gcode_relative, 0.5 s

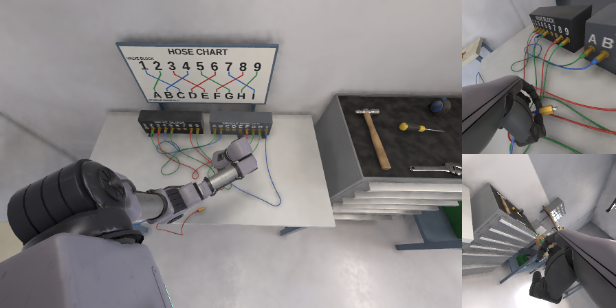R 405 -310 295, 48 -15 -87, 87 20 44, 12, tips 16 27 109, 23 66 110, 5 44 74, -11 40 66, -27 37 59. L 372 413 58, 21 -2 -98, 79 -59 18, 0, tips 15 -35 108, 22 -55 110, 5 -45 63, -12 -43 56, -28 -40 51. Base. Head 59 62. Camera 192 55 896, 24 40 -88, 86 -51 0

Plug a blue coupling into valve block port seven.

T1 G91 G1 X0.0 Y0.0 Z0.0 A0.0 B0.0 C0.0 S12.4
T2 G91 G1 X-17.8 Y7.5 Z-0.6 A-1.8 B-1.5 C1.6 S0.0
T2 M100 (thumb) -0.3 1.7 0.3
T2 M100 (index) -0.5 -1.0 0.7
